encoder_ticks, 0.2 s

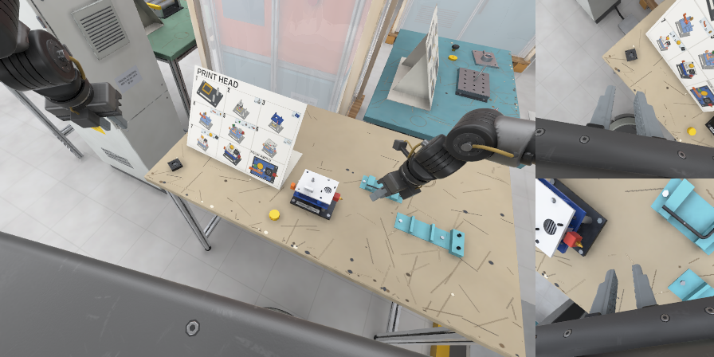R joints 85 35 -108 93 -55 1 -69, 545 -204 978, 5 26 -96, 61 -77 -18, 22. L joints 139 68 -132 133 -79 -7 -8, 437 464 1195, 36 15 -92, 39 -92 0, 27. Torso joints 889. Base. Head 14 55. Camera 120 18 1574, 55 14 -82, 25 -97 0
3021,2442,814,3112,1426,2054,1259,22,3632,2824,544,3557,1148,1963,1961,27,889,0,0,2048,2212,2675

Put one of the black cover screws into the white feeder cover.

3022,2502,794,3095,1402,2060,1368,22,3630,2822,543,3557,1149,1962,1963,27,890,0,0,2048,2212,2675
